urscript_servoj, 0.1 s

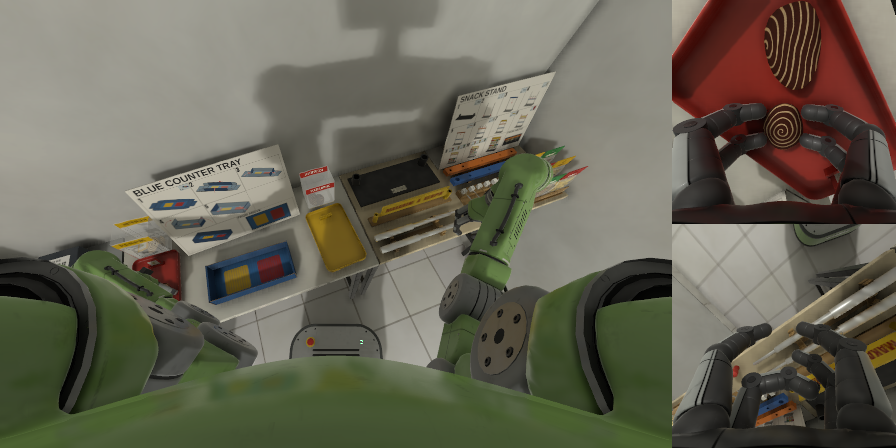R joints 30 -23 84 45 50 -134 -55, 429 -398 161, 0 0 -100, 26 97 0, 26, tips 18 -21 146, 18 22 146, -18 17 145, -18 22 97. L joints 63 -5 42 54 36 -110 -141, 269 572 3, 0 0 -100, 38 92 0, 34, tips 18 24 130, 18 -25 131, -18 -26 130, -18 26 131. Torso joints 764. Base. Head 0 62. Camera 97 1 812, 47 0 -88, 0 -100 0
servoj([0.5270, -0.3999, 1.4581, 0.7868, 0.8731, -2.3424, -0.9629]) # right
rq_move(202) # right
set_thumb([0.018, -0.021, 0.146]) # right
set_index([0.018, 0.022, 0.146]) # right
set_middle([-0.018, 0.017, 0.145]) # right
set_ring([-0.018, 0.022, 0.097]) # right
servoj([1.1080, -0.0946, 0.7328, 0.9389, 0.6254, -1.9190, -2.4526]) # left
rq_move(187) # left
set_thumb([0.018, 0.024, 0.130]) # left
set_index([0.018, -0.025, 0.131]) # left
set_middle([-0.018, -0.026, 0.130]) # left
set_ring([-0.018, 0.026, 0.131]) # left
set_torso([0.764])
set_base([0.000, 0.000, 0.0000])
set_head([0.0010, 1.0791])

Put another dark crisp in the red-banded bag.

rq_move(201) # right
set_thumb([0.018, -0.020, 0.146]) # right
set_index([0.018, 0.021, 0.147]) # right
set_middle([-0.017, 0.016, 0.144]) # right
servoj([1.1078, -0.0948, 0.7319, 0.9390, 0.6241, -1.9170, -2.4532]) # left
rq_move(199) # left
set_thumb([0.018, 0.023, 0.130]) # left
set_index([0.018, -0.020, 0.131]) # left
set_middle([-0.018, -0.026, 0.131]) # left
set_ring([-0.018, 0.025, 0.131]) # left
set_base([0.000, 0.000, -0.0001])
